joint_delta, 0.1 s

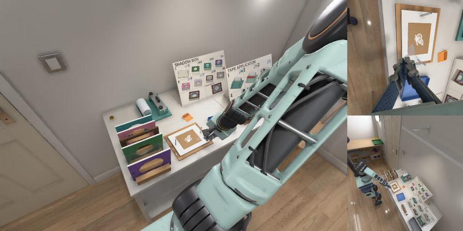R joints 86 31 35 135 -1 6 18, 323 -276 132, 36 -2 -93, 90 28 34, 1. Torso joints 429. Base. Head -29 46. Camera -10 97 766, 61 -33 -72, -48 -88 0

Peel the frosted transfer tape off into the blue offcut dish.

R355450388442398554458499 B500500500
